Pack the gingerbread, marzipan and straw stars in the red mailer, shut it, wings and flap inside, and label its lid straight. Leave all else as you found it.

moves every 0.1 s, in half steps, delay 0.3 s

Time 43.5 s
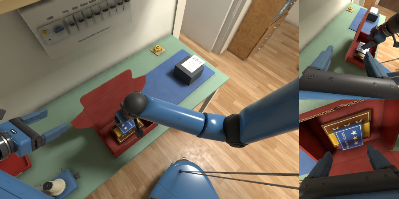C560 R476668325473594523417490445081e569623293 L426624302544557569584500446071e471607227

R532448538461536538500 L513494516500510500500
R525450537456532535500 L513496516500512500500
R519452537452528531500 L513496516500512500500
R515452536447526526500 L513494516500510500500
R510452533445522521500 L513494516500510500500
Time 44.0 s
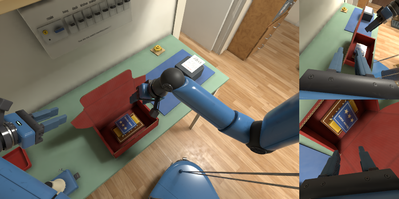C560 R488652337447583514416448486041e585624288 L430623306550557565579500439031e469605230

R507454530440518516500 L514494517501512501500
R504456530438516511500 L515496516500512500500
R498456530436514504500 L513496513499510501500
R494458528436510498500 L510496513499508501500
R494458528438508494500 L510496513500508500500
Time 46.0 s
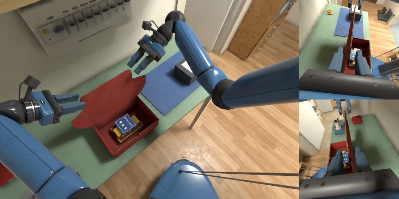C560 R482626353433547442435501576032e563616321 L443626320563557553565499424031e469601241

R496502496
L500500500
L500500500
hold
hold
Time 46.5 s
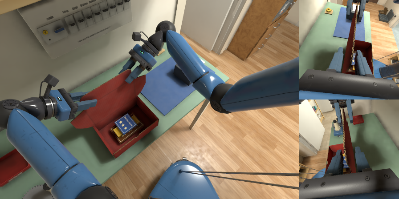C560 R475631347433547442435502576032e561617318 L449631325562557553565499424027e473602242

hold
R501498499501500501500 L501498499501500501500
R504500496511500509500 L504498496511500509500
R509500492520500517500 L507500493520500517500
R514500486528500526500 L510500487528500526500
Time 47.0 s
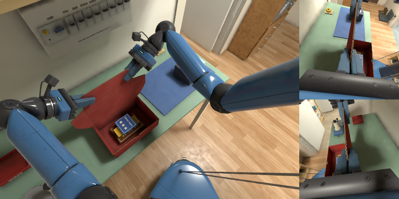C560 R475630347433547442435501576007e561617318 L449631325563557553565499424007e473602242

R514502483535500530500 L513502485535500530500
R514504483539500531500 L514502483538500533500
R514504483538500533500 L513504485538500533500
R514506483538500533500 L511504486539500531500
R513506485539500534500 L511506486541500533500
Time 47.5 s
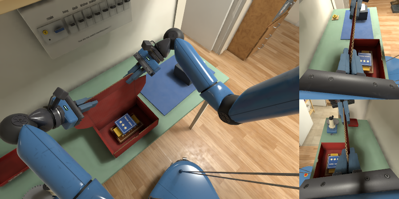C560 R478631344424545454438470573007e568620310 L451632322551555567562530428007e481610234

R514508486539500534500 L514508486541500533500
R514508483538500533500 L514508486538500533500
R514508483538500533500 L513508485538500533500
R513510485539500531500 L511508486539500531500
R511512486539500531500 L510510487539500531500
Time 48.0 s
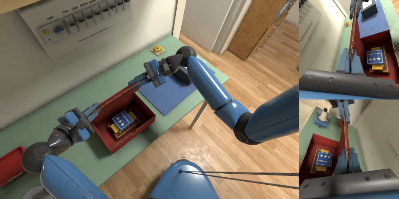C560 R481633340411533469455429553007e579624295 L455633318536540584545572447007e495619221

R510512487538500533500 L510512487538500533500
R510514487539500534500 L510512490539500534500
R510514490541500533500 L510512490541500533500
R509514489539500531500 L510510490539500531500
R507514490538500533500 L509510492538500533500
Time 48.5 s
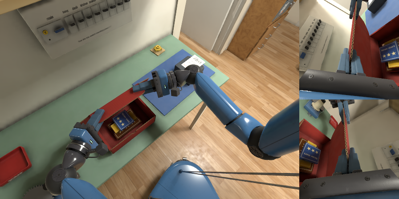C560 R485636336404514477481404522007e586624284 L458636314527517595519596478007e506623212

R507514493538500533500 L507512493539500534500
R506514494541500533500 L506512494539500534500
R504514493541500533500 L506510494538500533500
R506514494539500531500 L506510494538500533500
R504514496539500531500 L504512496538500533500
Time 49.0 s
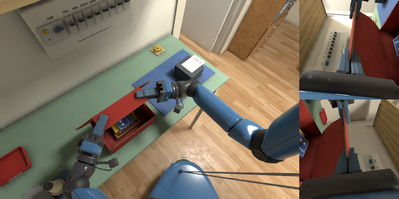C560 R487640333403491479512402486007e588623282 L460640312526489596488598515007e508623210

R503512497538500530500 L503510497538500533500
R501510499531498526500 L501506499529500527500
R501508499524498519500 L503506500521500519500
R501504499513500510500 L503502500511500511500
L503498500504500504500
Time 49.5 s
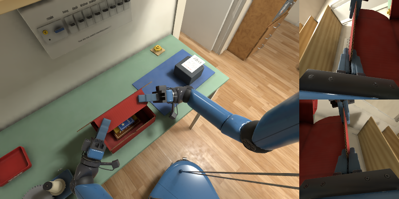C560 R488643332408471472539421453007e583624289 L461643310533465588461579547007e497620218

hold
L501498499
hold
R500500500499500499525 L501500501497500500525
R499496501487500487500 L500496503486500489500
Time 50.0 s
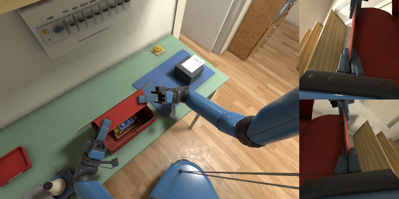C560 R488644332411467469545427448007e580624293 L462643310535460585455573552007e492618222

R499490501472500474500 L499490504471502476500
R500484503458500466500 L497482503457502464500
R501480507449500457500 L494480500448500456500
R504476513445500453500 L487480496445498453500
R513476519444500454500 L480478488444498454500
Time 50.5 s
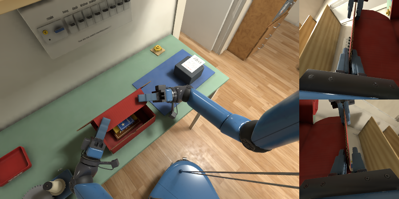C560 R488643333407476473533415460027e583624289 L461642311531470590466585540017e498621218

R541476530449500457500 L468474462448500461500
R565476540464498463500 L458472437459504476500
R551486537506492477500 L459476453477512514500
R522498531548482492500 L466480483494524551500
R505506528566474499500 L470486498504532564500
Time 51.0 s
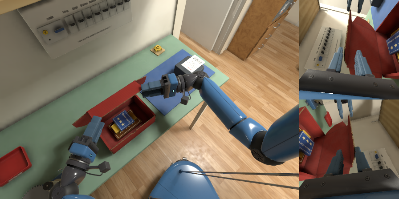C560 R494636338403506478493400506032e587623280 L455635305526507596504600492032e509623209

R503510528569472502500 L470492501508534565500
R503508528566470505500 L470496501511534565500
R503508525565470506500 L472498500514536565500
R504506524566468508500 L473502498515538564500
R505506523565466509500 L473506498515538561500
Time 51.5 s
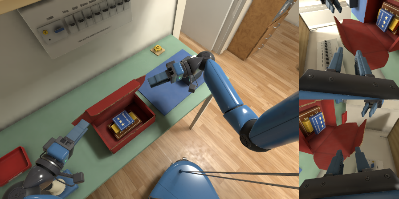C560 R500637347409525468491410457032e582624290 L446631301539526588454589494032e496621214

R505508526562464509500 L472510500516540560500
R504508527562462509500 L472512500518542558500
R503508525562460512500 L472516500519544557500
R503508525559458512500 L472520500521544555500
R505506526558456513500 L472524500522546554500
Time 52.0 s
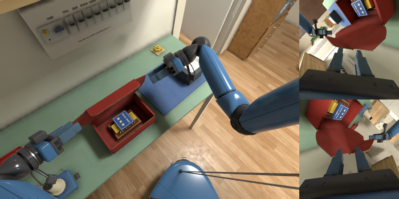C560 R501639354418540459519452414032e578623302 L438633300551541576417546531032e482615221

R505506526554458515500 L473526498522546551500
R504506521542464512500 L477522497518538541500
R503504514531474509500 L483516497512528530500
R501502507518486504500 L492508500507514516500
L497502500503504506500
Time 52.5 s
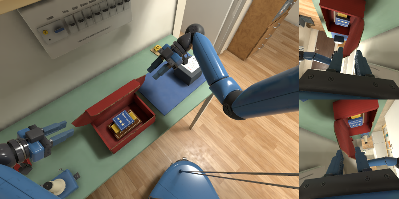C560 R502641361429554454557505418032e573620314 L430640300557554563428495569032e469606227

R501498499
hold
hold
hold
R483506508503500503500 L497506520503498503500
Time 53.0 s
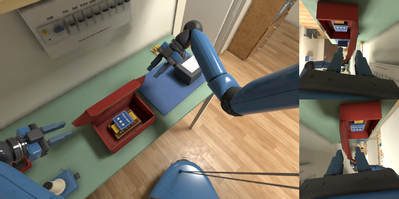C560 R502641363432557454564515425032e572619316 L429641300557557560436485576032e466604229

R465516512506500506500 L498516538506498506500
R456526498 L512526544
R456532481 L528532543
R462530476 L531530534
R472522480501500501476 L525524523500500500476
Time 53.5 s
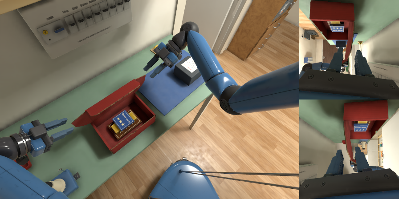C560 R497644364431556455564519425032e570619318 L429644305555556561436481575032e466603231

R486512489 L514512511
R496504496
hold
hold
L500500500500500500497
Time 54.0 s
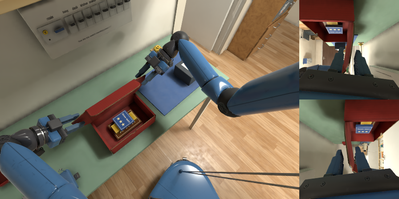C560 R489650359430556455564519426030e568619316 L434650312555556561436481575021e468603234

R500498500500500500497
hold
R501500499500502500500 L500500500500498500500
R503500497499512501500 L503500497503488500500
R504500493499522504500 L507502496504478499500
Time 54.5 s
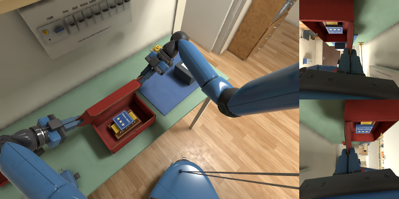C560 R489650359430556455564519425007e568619316 L434650312555556561436481575006e468603234

R506502489497532506500 L510502493506468497500
R509502486496540507500 L513504490509460494500
R507502485496542510500 L514504492509458494500
R506502486496542510500 L516504493507456493500
R503504486494544508500 L514504494507456493500
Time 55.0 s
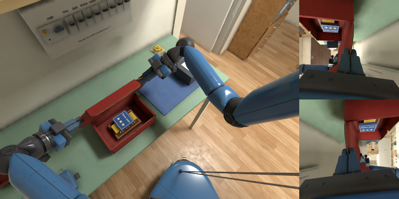C560 R490650358421553469547519414007e573622308 L435650311543553573423480560006e476610229

R500504486494544508500 L516506496510458493500
R499504484496544510500 L517506497510458493500
R499504484496544510500 L516506499510456493500
R499504484496542510500 L516506502509456494500
R497506486496542510500 L516506502509458494500
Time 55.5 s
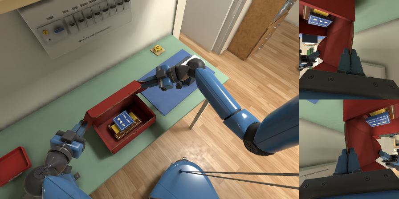C560 R492651354411545502507518402007e584624287 L439651309512545588404481523006e497621216

R497506486496540510500 L516506502510460493500
R497506486494538508500 L516506502509462494500
R499506490496530507500 L511506503507470496500
R499506493499522504500 L508506503506478497500
R497506494499518504500 L507506501503482497500
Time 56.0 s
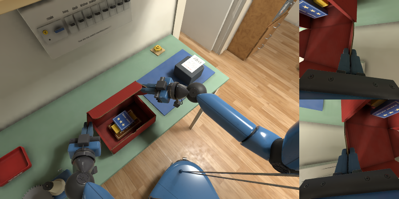C560 R492652351415538536467513407007e597621274 L443652309478538590403487482006e515624206

R497506494497516503500 L507506501503484497500
R497506494497516503500 L506506503503484497500
R497506494497516503500 L507506501504484496500
R496506493496516504500 L507506501504484496500
R496506493496516504500 L507506501503482497500
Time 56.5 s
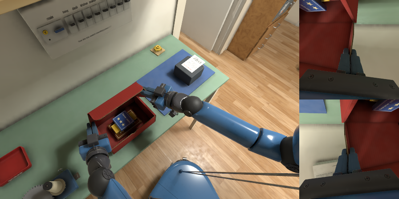C560 R491652349422534552448509415007e604620275 L445652309461534586408491462006e521624200

R499508493496518504500 L507508501504482496500
R499508493499518504500 L508508500504484496500
R499508493499518504500 L508510500503484494500
R499510493496518504500 L508510500503482494500
R500510492496518504500 L510512499504482496500
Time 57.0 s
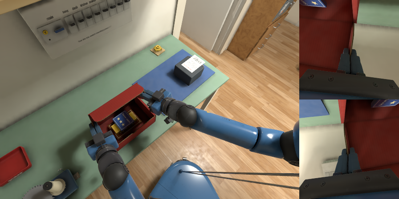C560 R491653347429531563435504424007e606620280 L446653309448530580415495447006e522624197

R500510492496518504500 L510512499504484496500
R502514490497516506500 L513516496504484496500
R509526483501510507500 L516528487507488499500
R516536479504506507500 L520538480508494503500
R516538482506500506500 L517538480508500506500
